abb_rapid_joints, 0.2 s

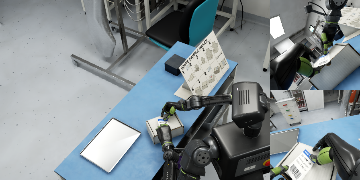R joints 66 3 -90 74 41 -30 91, 497 230 94, -17 69 -70, 97 25 1, 4, tips 15 32 125, 16 60 126, 6 44 74, -10 40 66, -21 39 60. L joints -34 34 1 134 -26 -20 47, 396 266 109, 73 1 -69, -68 18 -71, 16, tips 15 -25 125, 15 -68 126, 7 -44 74, -10 -40 66, -21 -39 59. Torso joints 455. Base. Camera -613 558 1593, 67 -11 -73, -27 -96 -11
T_ROB_R: MoveAbsJ [65.8,2.6,-89.6,74.2,40.9,-30.1,90.7], vmax, fine, tool0;
T_ROB_R: g_MoveTo 4.5;
T_ROB_R: Set_thumb [15.4,32.2,125.1];
T_ROB_R: Set_index [15.5,59.7,125.9];
T_ROB_R: Set_middle [6.5,43.6,74.1];
T_ROB_R: Set_ring [-9.6,40.2,65.9];
T_ROB_R: Set_little [-21.3,39.0,59.7];
T_ROB_L: MoveAbsJ [-33.9,34.1,1.4,134.0,-25.6,-20.3,46.5], vmax, fine, tool0;
T_ROB_L: g_MoveTo 15.6;
T_ROB_L: Set_thumb [15.1,-25.2,124.5];
T_ROB_L: Set_index [15.2,-67.8,125.9];
T_ROB_L: Set_middle [6.6,-43.8,74.1];
T_ROB_L: Set_ring [-9.9,-40.0,66.1];
T_ROB_L: Set_little [-21.0,-39.5,59.0];
Set_torso [454.9];
Set_base [0.0,0.0,0.0];

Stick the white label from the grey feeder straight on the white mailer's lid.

T_ROB_R: MoveAbsJ [65.6,2.9,-89.6,74.8,40.5,-31.2,90.8], vmax, fine, tool0;
T_ROB_R: g_MoveTo 13.1;
T_ROB_R: Set_thumb [7.7,25.9,125.3];
T_ROB_R: Set_index [13.5,63.6,126.8];
T_ROB_R: Set_middle [6.4,43.5,74.1];
T_ROB_R: Set_ring [-9.6,40.2,66.0];
T_ROB_R: Set_little [-21.2,39.0,59.8];
T_ROB_L: g_MoveTo 15.7;
T_ROB_L: Set_thumb [15.2,-25.1,124.5];
T_ROB_L: Set_index [15.1,-68.0,125.9];
T_ROB_L: Set_middle [6.5,-43.9,73.5];
T_ROB_L: Set_ring [-10.0,-39.9,66.1];
T_ROB_L: Set_little [-20.8,-39.7,58.6];
Set_base [0.1,0.0,0.0];
